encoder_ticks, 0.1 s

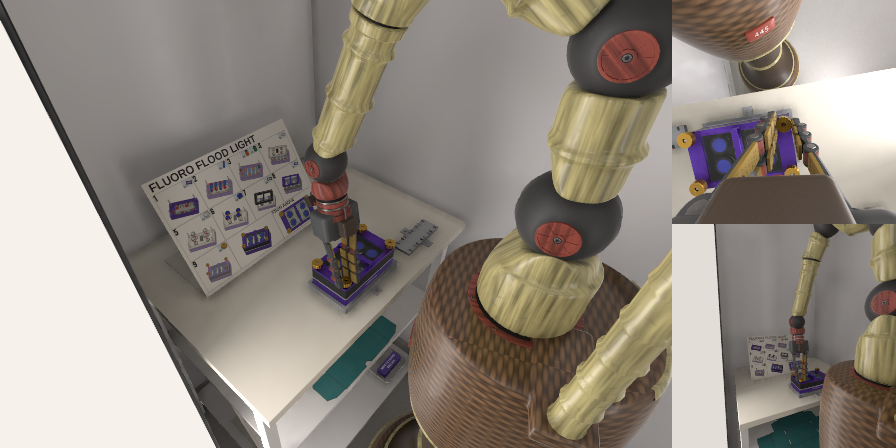R joints 10 4 49 108 6 32 -169, 375 -44 103, -19 9 -98, 45 89 0, 24. Torso joints 351. Base. Camera 166 514 775, 29 -70 -66, -93 -38 0
2164,2089,2600,3273,2120,2408,121,24,351,0,0,2048

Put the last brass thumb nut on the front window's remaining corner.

2165,2089,2600,3274,2118,2408,122,33,351,0,0,2048
